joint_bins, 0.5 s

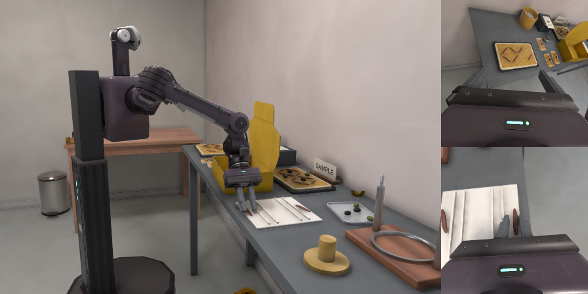R joints 56 116 -85 98 -67 -30 7, 153 -750 23, -23 -62 -75, -94 35 0, 21. L joints 29 88 -8 122 -57 27 -76, 469 225 233, 42 -66 -62, -65 -70 31, 110. Torso joints 674. Base. Camera -441 -1415 394, 58 79 -21, 81 -59 1

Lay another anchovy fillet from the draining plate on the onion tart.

128 128 128 128 128 128 128 14 128 128 128 128 128 128 128 255 128 128 128 128
